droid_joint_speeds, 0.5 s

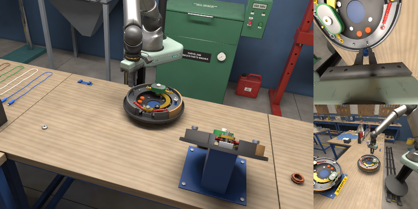R joints 68 33 30 106 -22 46 -47, 397 -347 917, 0 0 -100, 35 -94 0, 15. Torso joints 510. Base. Camera 1275 -892 1507, -65 51 -56, 58 81 7

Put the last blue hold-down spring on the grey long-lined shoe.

[-0.04, 0.05, 0.01, -0.08, -0.02, 0.05, -0.04, 1.00, 0.000, 0.000, 0.000, 0.000]
